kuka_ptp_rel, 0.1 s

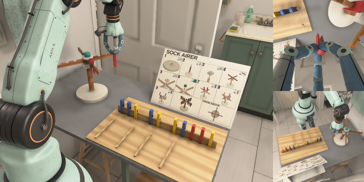R joints 12 32 73 2 69 -36, 576 -117 1110, 3 2 -100, 92 39 3, 6, tips 0 -9 144, 11 4 147, -12 5 147. Torso joints 315. Base. Camera -402 -337 1540, 83 10 -55, 12 -99 0

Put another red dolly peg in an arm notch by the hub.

PTP_REL {A1 -2.25, A2 2.65, A3 -5.74, A4 -0.19, A5 3.13, A6 -0.34}
GRIP(0.0)
